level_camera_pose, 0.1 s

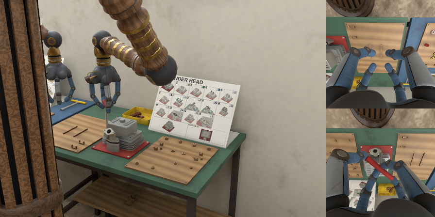R -249 592 1563, 0 100 -1, -28 1 96, 103, tips 0 -61 178, 15 -1 178, 0 61 178, -13 0 178. L -494 618 1709, 0 100 0, -96 0 -28, 46, tips 0 33 179, 33 0 179, 0 -33 179, -33 0 179. Base. Camera 807, 0 36 93, 100 0 0
R438648641500600499472501596103t500500500i500500500m500500500r500500500 L377655677500600500404500472046t500500500i500500500m500500500r500500500 B500500500

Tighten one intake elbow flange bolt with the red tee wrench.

R438648641500600499518501598088t500530491i466499475m500459487r534500473 Li501500500
